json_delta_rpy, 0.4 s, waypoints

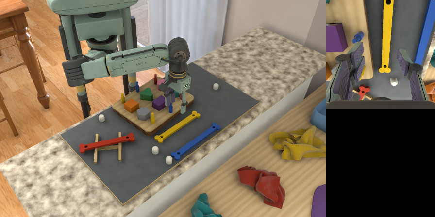R 628 218 125, -1 0 -100, 89 45 -1, 59. Base. Camera 1500 -88 954, -71 20 -68, 28 96 0

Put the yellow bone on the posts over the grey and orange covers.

{"arm": {"position": {"x": 14.9, "y": 6.2, "z": -61.4}, "rotation": {"roll": -0.2, "pitch": -0.5, "yaw": -0.9}}, "base": {"forward": -0.2, "left": 0.0, "turn_left": 0.0}}
